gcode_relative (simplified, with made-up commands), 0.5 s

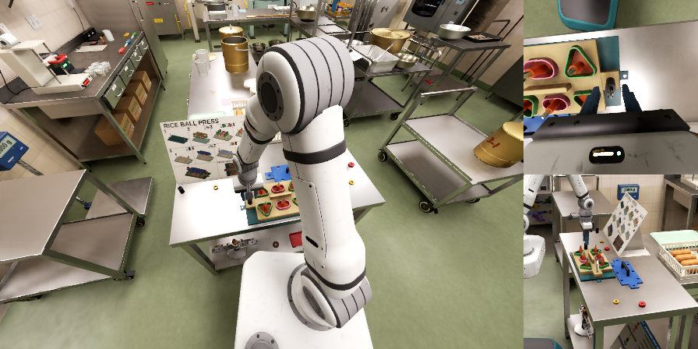R 393 226 86, 0 0 -100, -25 97 0, 40. Camera 0 154 735, 62 3 -78, 5 -100 0

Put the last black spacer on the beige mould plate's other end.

G91 G1 X13.4 Y74.3 Z33.1
